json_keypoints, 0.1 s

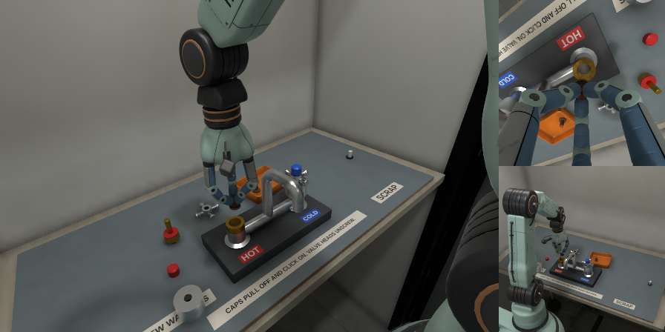R 355 66 154, 0 0 -100, 86 50 0, 6, tips 0 -10 146, 9 5 146, -12 6 146. Base. Camera -1 254 456, 72 -47 -51, -58 -81 -8
{"arm": {"points": [354.6, 65.9, 274.0, 343.5, 59.5, 154.0, 365.9, 72.6, 154.0], "thumb": [0.0, -9.8, 145.7], "index": [8.8, 4.6, 145.8], "middle": [-11.7, 6.3, 146.1]}, "base": [0.0, 0.0, 0.000]}

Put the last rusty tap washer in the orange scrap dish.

{"arm": {"points": [369.5, 47.2, 315.0, 360.8, 42.2, 195.0, 378.0, 52.3, 195.0], "thumb": [0.0, 1.9, 139.3], "index": [-6.3, -3.5, 135.6], "middle": [4.8, -2.2, 136.5]}}
